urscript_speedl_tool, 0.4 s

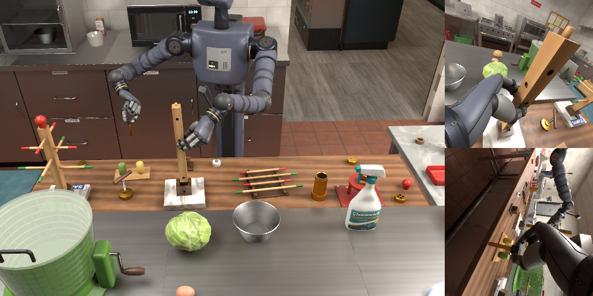R -441 978 1627, -18 64 -74, 97 0 -23, 7, tips 15 31 124, 16 62 125, 7 45 63, -10 43 56, -22 42 50. L -166 863 1271, -81 58 -6, -8 0 100, 24, tips 14 -28 124, 24 -66 125, 6 -67 125, -10 -42 56, -22 -41 51. Base. Camera 1127, -1 57 82, 100 2 0

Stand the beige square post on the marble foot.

speedl(in_tool([0.000, 0.000, 0.000, 0.00, 0.00, 0.00]), a=5) # right
rq_move(255) # right
set_thumb([0.000, 0.000, 0.000]) # right
set_index([0.000, 0.000, 0.000]) # right
set_middle([0.000, 0.000, 0.000]) # right
set_ring([0.000, 0.000, 0.000]) # right
set_little([0.000, 0.000, 0.000]) # right
speedl(in_tool([-0.010, -0.001, 0.015, 0.00, 0.01, 0.00]), a=5) # left
rq_move(231) # left
set_thumb([0.000, 0.000, 0.000]) # left
set_index([0.000, 0.000, 0.000]) # left
set_middle([0.000, 0.000, 0.000]) # left
set_ring([0.000, 0.000, 0.000]) # left
set_little([0.000, 0.000, 0.000]) # left
set_base([0.000, 0.000, 0.000])
